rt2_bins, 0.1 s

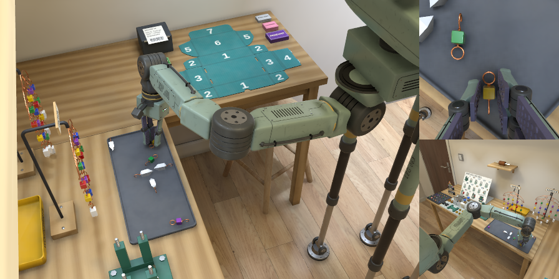R 726 -269 32, 16 14 -98, 65 -76 0, 19. Base. Camera 813 715 983, -19 -68 -71, -95 30 -4

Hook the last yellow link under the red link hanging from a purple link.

0 128 128 128 128 128 128 214 128 128 128
